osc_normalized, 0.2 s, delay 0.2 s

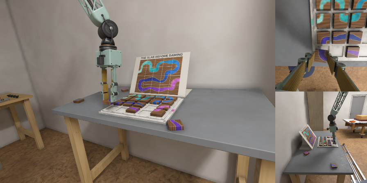R 552 -394 901, -16 4 -99, -15 -99 -1, 50. Base. Camera 20 -909 1102, 82 51 -25, 50 -86 -11

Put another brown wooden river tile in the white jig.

[0.001, -0.001, -0.020, 0.002, -0.011, 0.029, 0.53, 0.000, 0.000, 0.000]
